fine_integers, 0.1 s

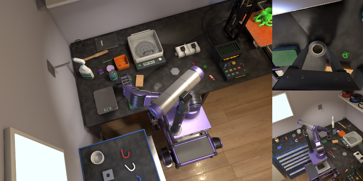R 366 370 15, 0 0 -100, 97 -26 0, 59. Camera -400 390 1641, 42 -5 -91, -28 -96 -8
36612,36993,1523,24950,19090,-61,5893

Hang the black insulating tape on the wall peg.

36613,36992,3323,24954,19098,-57,4100
